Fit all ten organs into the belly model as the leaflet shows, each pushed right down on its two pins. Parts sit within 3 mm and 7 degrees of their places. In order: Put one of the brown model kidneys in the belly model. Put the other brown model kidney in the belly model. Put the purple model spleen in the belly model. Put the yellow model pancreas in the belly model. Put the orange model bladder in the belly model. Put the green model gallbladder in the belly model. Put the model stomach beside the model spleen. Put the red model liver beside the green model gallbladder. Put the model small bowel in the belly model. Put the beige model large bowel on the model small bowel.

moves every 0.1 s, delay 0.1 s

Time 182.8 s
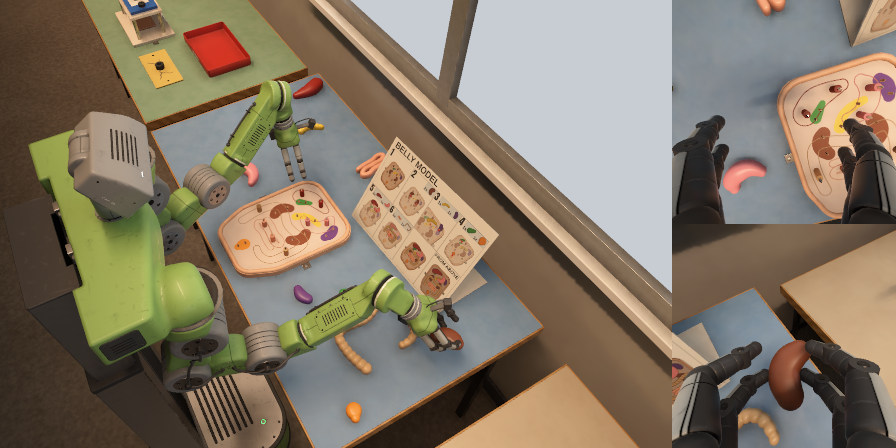C553 R572794390569573496494500400047t518468646i518531647m482525648r482476648e462781375 L472793537513599503519500402126t518574647i518426647m482426647r482574647e417766486

hold
B497505500
B491514500
B484526500
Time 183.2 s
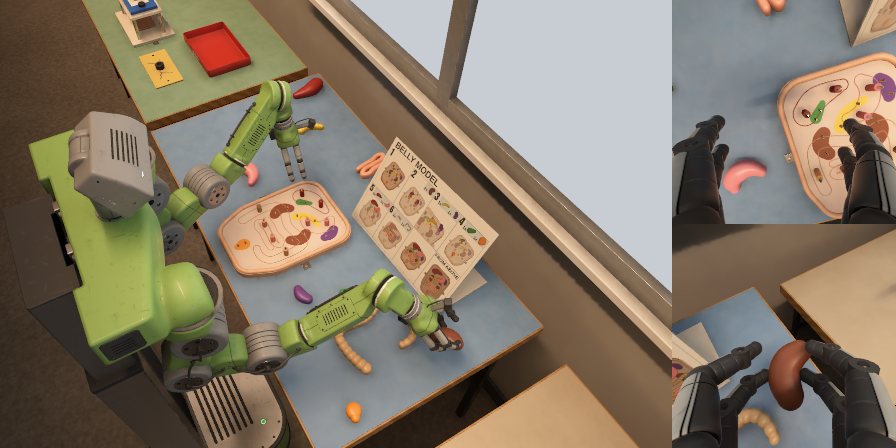C553 R572795390568573496493500400047t518468646i518531647m482525648r482476648e461781375 L472793537513599503519500402126t518574647i518426647m482426647r482574647e416766486

B478537500
B473545500
B469550499
B467553499
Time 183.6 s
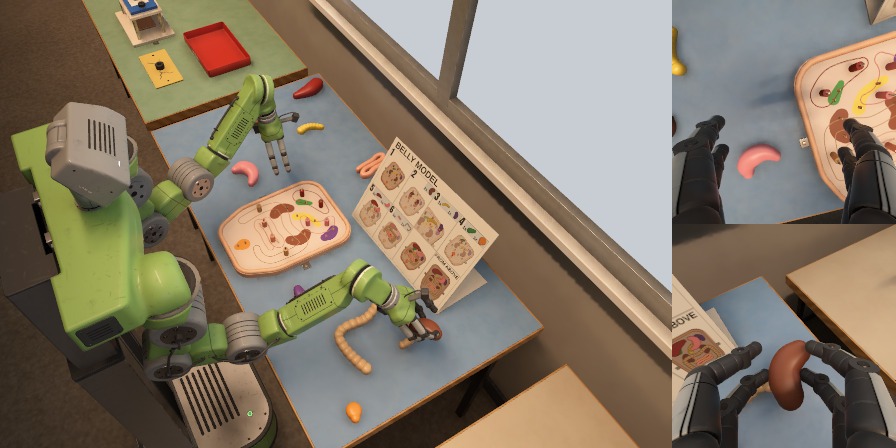C553 R557794399568573495493500400047t518468646i518531647m482525648r482476648e446781384 L457792545513599503519500402126t518574647i518426647m482426647r482574647e401766494

B468552500
B471548500
B474542500
B479533500
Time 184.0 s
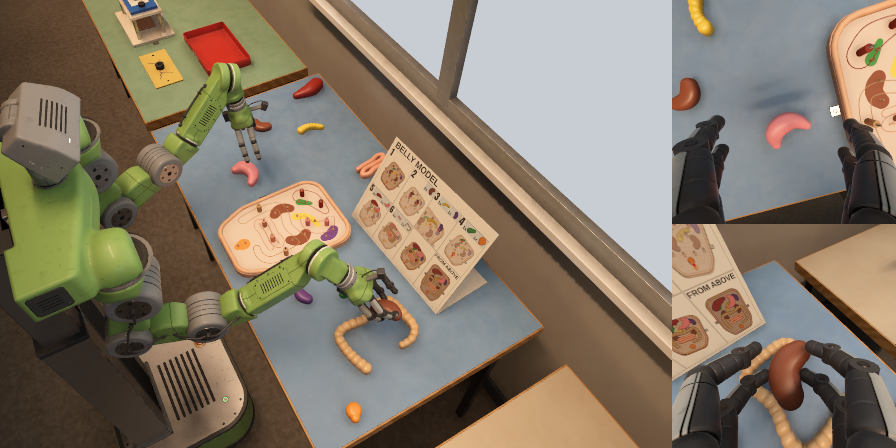C553 R534794412568573495493500400047t518468646i518531647m482525648r482476648e424781396 L434793558514599503518500402126t518574647i518426647m482426647r482574647e379766507

B486523500
B494511500
hold
hold
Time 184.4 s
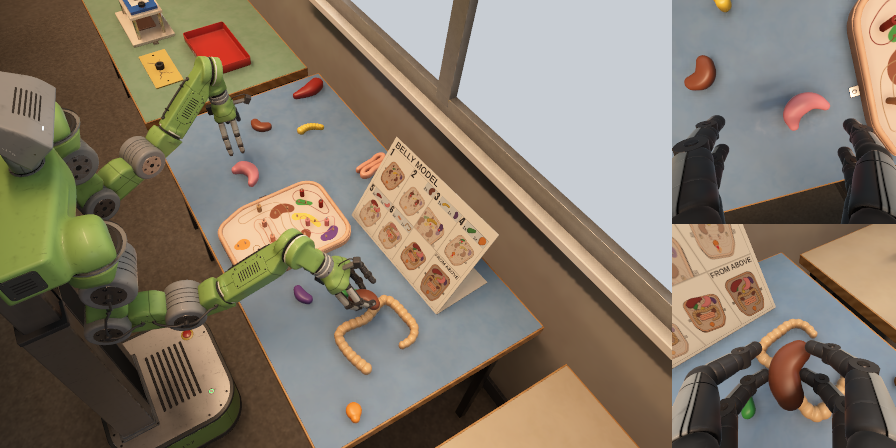C553 R523794418569573495493500400047t518468646i518531647m482525648r482476648e413781402 L423793564514599502518500402126t518574647i518426647m482426647r482574647e368766513

R498501512500497500500e501505504 Le500499501 B500500500
R491497529500494500500
R485496544500491500500
R483497553500488499500
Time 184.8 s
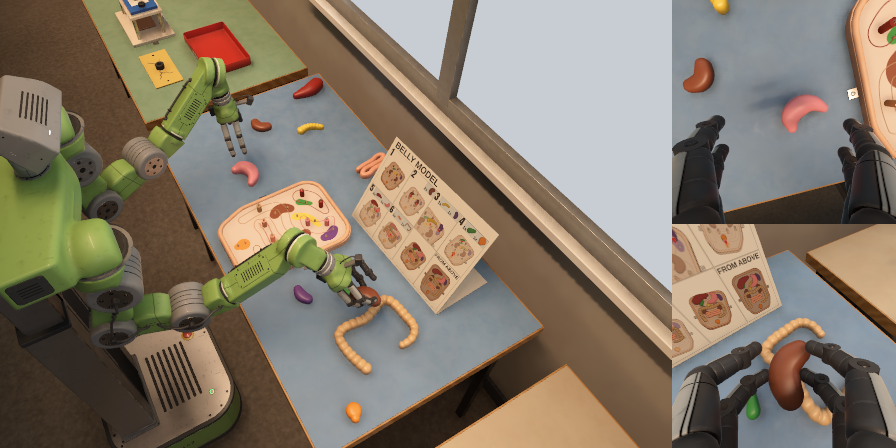C553 R523795423568573498498500400047t518468646i518531647m482525648r482476648e413782404 L425793563513599503518500402126t518574647i518426647m482426647r482574647e368766513

R481501556500487500500
R479502556501487500500
R476501555501487500500
R472501555501486501500
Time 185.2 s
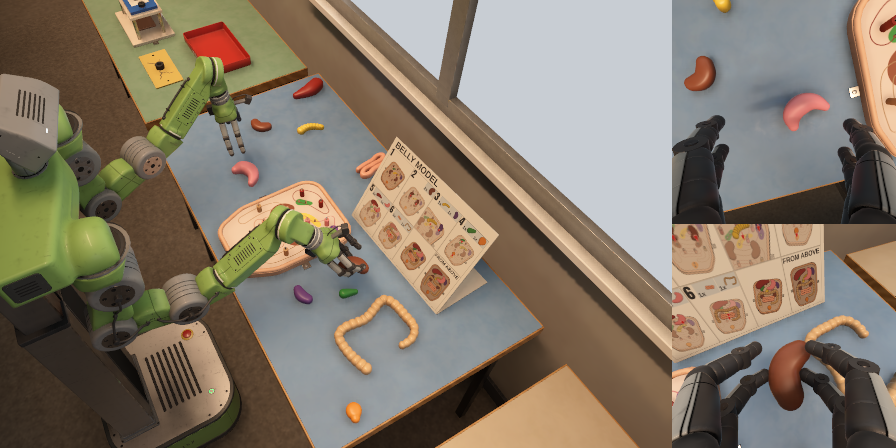C553 R515795447568573510515499401047t518468646i518531647m482525648r482476648e411782408 L424793564513599503518500402126t518574647i518426647m482426647r482574647e368766513

R469500554501486501500
R467500552500486500500
R465501550500487500500
R463502548501487500500
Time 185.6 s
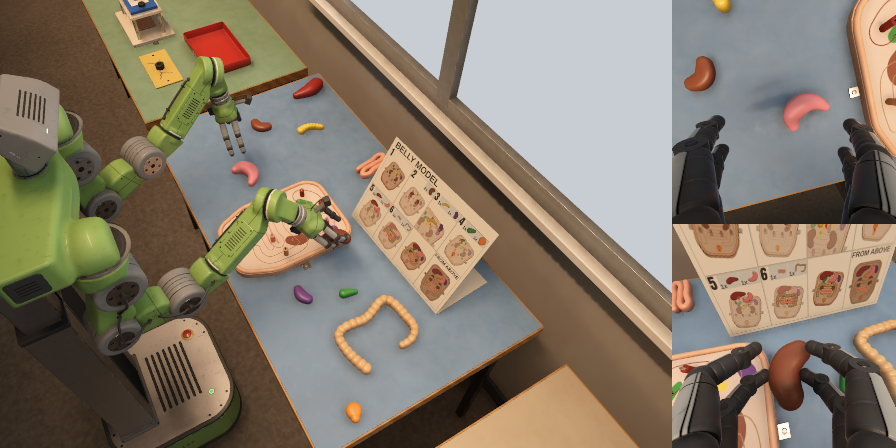C553 R503795471564573523534499406047t518468646i518531647m482525648r482476648e408782413 L424793564513599503518500402126t518574647i518426647m482426647r482574647e368766513

R460503546501486501500
R458503544501486501500
R456503542500487500500
R455505539500487500500
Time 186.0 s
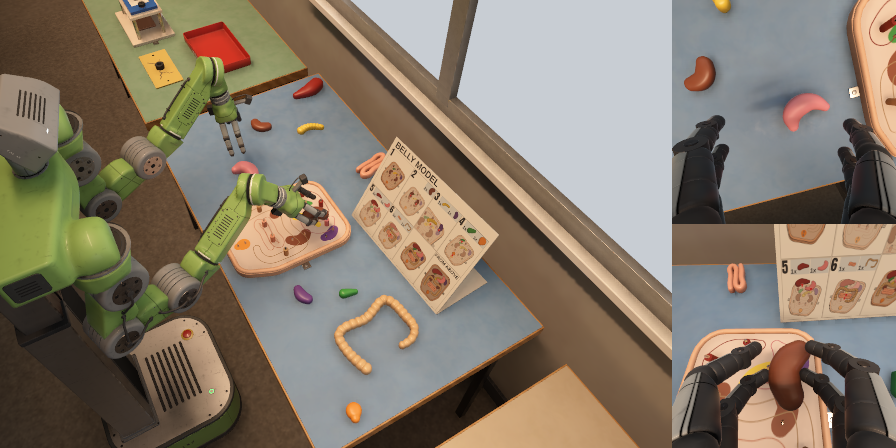C553 R486796492558573536552500415047t518468646i518531647m482525648r482476648e404783416 L424793564513599503518500402126t518574647i518426647m482426647r482574647e368766513

R454507536501487501500
R456509532501488501500
R468514521500491500500
R483517510500495500500
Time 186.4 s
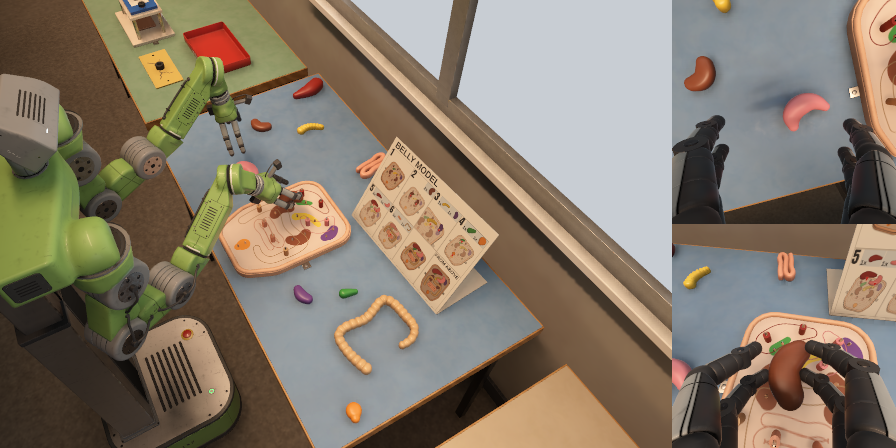C553 R467799509551573545567500425047t518468646i518531647m482525648r482476648e399784419 L424793564513599503518500402126t518574647i518426647m482426647r482574647e368766513

R493512503501498501500
R498504500
hold
hold
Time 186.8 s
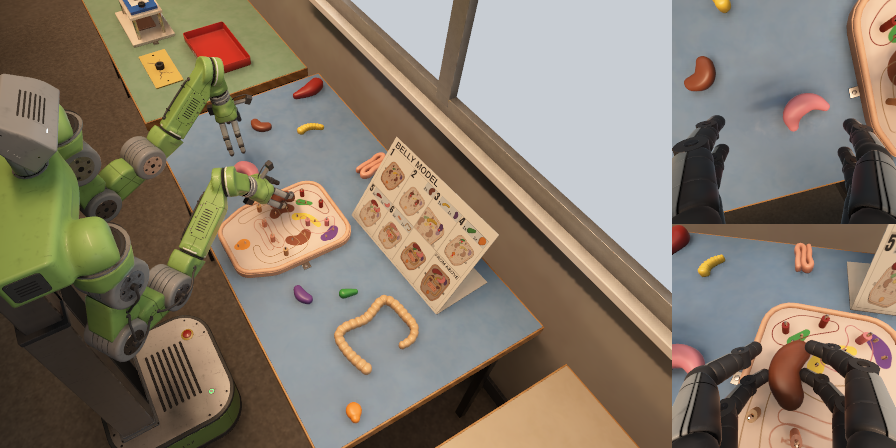C553 R462805512549573548570500428047t518468646i518531647m482525648r482476648e398786418 L424793564513599503518500402126t518574647i518426647m482426647r482574647e368766513

hold
R497507499500499499500e498498496
R495516500
R496520500501500499500
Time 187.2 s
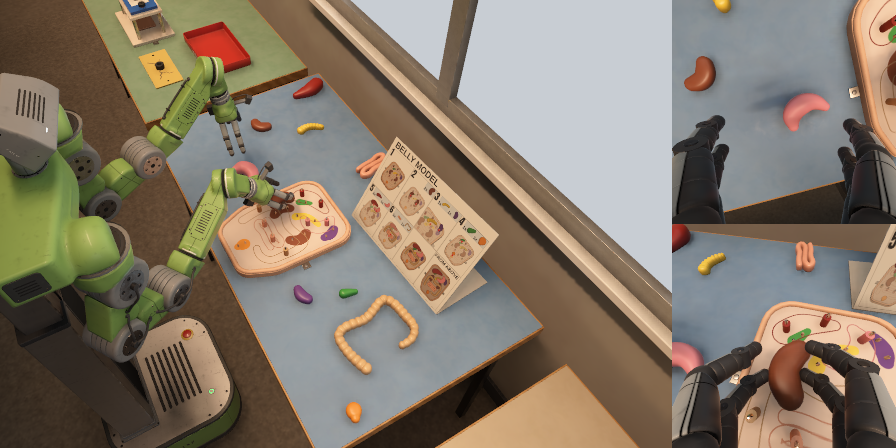C553 R461807512548573548570500429047t518468646i518531647m482525648r482476648e397785417 L424792564513599503518500402126t518574647i518426647m482426647r482574647e368766513

R497518499
R498513499
R499508499
R500507499
